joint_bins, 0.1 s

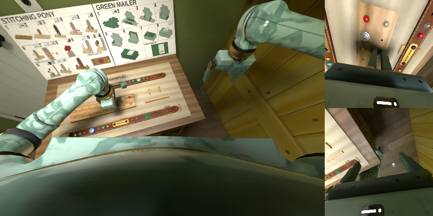R joints 87 55 -86 118 121 -110 98, 409 -240 1028, -1 0 -100, 0 -100 0, 110. L joints 23 44 -38 122 93 -129 22, 346 241 883, 0 0 -100, -96 -27 0, 12. Torso joints 385. Base. Camera 109 0 1398, 40 0 -92, 0 -100 0

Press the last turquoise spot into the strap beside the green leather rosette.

128 128 128 128 128 128 128 255 131 130 126 130 133 126 133 0 128 128 128 128
